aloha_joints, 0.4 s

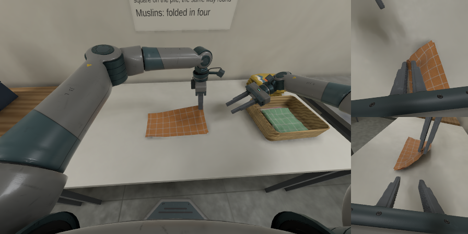R joints 87 57 -104 74 -28 77 -101, 610 -310 107, -16 82 -54, 98 19 -1, 48. L joints 95 0 -97 74 101 -77 -25, 617 -142 112, -5 -14 -99, -99 14 3, 10. Torso joints 654. Base. Head 0 49. Camera 134 -3 576, 66 0 -75, 0 -100 0
[1.651, 0.005, -1.692, 1.295, 1.767, -1.352, -0.442, 0.08, 1.513, 0.994, -1.816, 1.289, -0.484, 1.336, -1.766, 0.38, 0.654, 0.000, 0.000, 0.000, -0.001, 0.850]

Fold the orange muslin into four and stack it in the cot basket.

[1.640, 0.082, -1.568, 1.318, 1.864, -1.387, -0.700, 0.01, 1.454, 0.894, -1.790, 1.172, -0.452, 1.446, -1.865, 0.38, 0.654, 0.000, 0.000, 0.000, -0.001, 0.848]
